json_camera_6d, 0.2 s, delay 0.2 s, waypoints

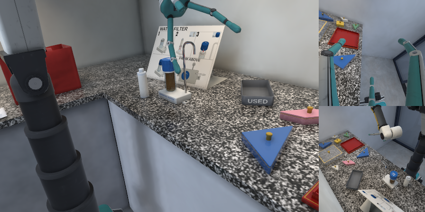R 90 -155 509, 31 76 -57, -95 27 -16, 175, tips 0 -96 200, 83 48 200, -83 48 200. Base. Camera 377, -10 -91 -41
{"arm": {"position": [0.090, -0.155, 0.509], "rotation": [-0.033, -0.588, -0.808, -0.949, 0.273, -0.159], "gripper": 0.175, "thumb": [0.000, -0.096, 0.200], "index": [0.083, 0.048, 0.200], "middle": [-0.083, 0.048, 0.200]}, "base": [0.000, 0.000, 0.000]}

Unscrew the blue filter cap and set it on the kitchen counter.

{"arm": {"position": [0.079, -0.180, 0.542], "rotation": [-0.104, -0.488, -0.867, -0.901, 0.415, -0.125], "gripper": 0.165, "thumb": [0.000, -0.087, 0.200], "index": [0.075, 0.043, 0.200], "middle": [-0.075, 0.043, 0.200]}, "base": [0.001, 0.000, 0.000]}
